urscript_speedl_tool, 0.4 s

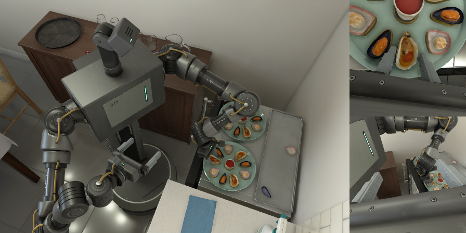R -107 835 402, 55 24 80, 83 -17 -52, 110. L 199 1257 548, 37 90 -23, -53 0 -85, 47. Base. Camera 1256, 0 84 54, 100 0 0

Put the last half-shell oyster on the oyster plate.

speedl(in_tool([0.000, 0.000, 0.000, 0.00, 0.00, 0.00]), a=5) # right
rq_move(0) # right
speedl(in_tool([0.073, 0.046, -0.152, 0.01, 0.01, 0.00]), a=5) # left
rq_move(46) # left
set_base([0.000, 0.000, 0.000])
